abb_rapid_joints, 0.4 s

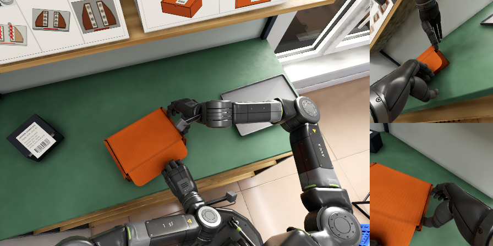R joints 90 40 -64 109 60 -86 76, 554 -114 938, 1 30 -96, 99 -14 -3, 68, tips 16 6 124, 22 90 125, 4 87 125, -13 88 122, -27 90 109. L joints 120 12 -109 135 39 -92 120, 418 -22 891, 38 -6 -92, -91 15 -39, 34, tips 15 -21 124, 21 -72 125, 4 -67 123, -12 -69 121, -27 -75 109. Torso joints 177. Base. Camera 308 65 1652, 29 -26 -92, -61 -79 3
T_ROB_R: MoveAbsJ [90.2,40.3,-63.9,108.8,59.5,-85.8,75.9], vmax, fine, tool0;
T_ROB_R: g_MoveTo 68.0;
T_ROB_R: Set_thumb [15.9,6.0,124.0];
T_ROB_R: Set_index [22.2,90.5,124.9];
T_ROB_R: Set_middle [3.7,87.5,125.4];
T_ROB_R: Set_ring [-12.8,87.9,121.6];
T_ROB_R: Set_little [-27.2,89.7,109.0];
T_ROB_L: MoveAbsJ [119.7,12.5,-109.5,134.7,39.1,-92.5,119.8], vmax, fine, tool0;
T_ROB_L: g_MoveTo 33.7;
T_ROB_L: Set_thumb [14.8,-20.7,124.2];
T_ROB_L: Set_index [20.6,-71.6,124.9];
T_ROB_L: Set_middle [4.2,-67.3,123.2];
T_ROB_L: Set_ring [-12.2,-69.3,121.1];
T_ROB_L: Set_little [-27.4,-75.4,109.2];
Set_torso [177.4];
Set_base [0.0,0.0,0.0];

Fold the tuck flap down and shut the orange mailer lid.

T_ROB_R: MoveAbsJ [88.8,39.9,-65.4,108.6,58.9,-85.5,76.1], vmax, fine, tool0;
T_ROB_R: g_MoveTo 65.2;
T_ROB_R: Set_thumb [15.1,7.4,124.3];
T_ROB_R: Set_index [21.4,86.9,125.1];
T_ROB_R: Set_middle [3.7,87.3,125.4];
T_ROB_R: Set_ring [-12.8,88.1,121.6];
T_ROB_R: Set_little [-27.2,89.6,109.3];
T_ROB_L: MoveAbsJ [122.2,14.9,-107.6,132.3,39.2,-90.1,115.7], vmax, fine, tool0;
T_ROB_L: g_MoveTo 38.4;
T_ROB_L: Set_thumb [14.9,-20.2,124.2];
T_ROB_L: Set_index [20.7,-73.1,125.0];
T_ROB_L: Set_middle [4.2,-76.4,125.3];
T_ROB_L: Set_ring [-12.9,-75.8,122.0];
T_ROB_L: Set_little [-27.4,-74.6,109.2];
Set_base [0.1,0.0,0.0];
